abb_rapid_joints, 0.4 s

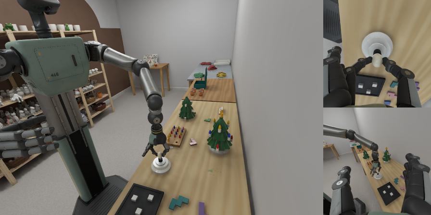R joints 21 64 -7 94 -63 50 132, 534 -281 492, 22 97 -11, 97 -23 -3, 126, tips 0 -75 145, 23 74 147, 0 74 147, -23 74 147. L joints 72 15 -104 57 -65 -5 -27, 594 127 96, 0 -1 -100, 94 33 0, 19, tips 0 19 145, 23 -86 141, 0 -17 146, -23 -88 140. Torso joints 925. Base. Camera 1010 -387 688, -53 73 -42, 83 55 -9
T_ROB_R: MoveAbsJ [20.8,63.5,-6.5,94.1,-63.1,50.0,132.4], vmax, fine, tool0;
T_ROB_R: g_MoveTo 126.1;
T_ROB_R: Set_thumb [0.0,-75.3,145.1];
T_ROB_R: Set_index [23.0,73.6,146.7];
T_ROB_R: Set_middle [0.0,73.6,146.7];
T_ROB_R: Set_ring [-23.0,73.6,146.7];
T_ROB_L: MoveAbsJ [72.3,14.9,-104.1,57.3,-64.8,-4.5,-26.9], vmax, fine, tool0;
T_ROB_L: g_MoveTo 19.1;
T_ROB_L: Set_thumb [0.0,19.5,144.7];
T_ROB_L: Set_index [23.0,-86.5,141.0];
T_ROB_L: Set_middle [0.0,-17.3,146.2];
T_ROB_L: Set_ring [-23.0,-88.4,140.4];
Set_torso [924.8];
Set_base [0.0,0.0,0.0];

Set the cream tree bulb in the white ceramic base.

T_ROB_L: MoveAbsJ [77.1,13.6,-115.5,60.2,-58.5,2.7,-68.2], vmax, fine, tool0;
T_ROB_L: g_MoveTo 4.6;
T_ROB_L: Set_thumb [0.0,7.3,139.6];
T_ROB_L: Set_index [23.0,-83.9,142.7];
T_ROB_L: Set_middle [0.0,0.8,139.1];
T_ROB_L: Set_ring [-23.0,-88.7,140.6];
Set_base [0.0,-0.1,0.0];
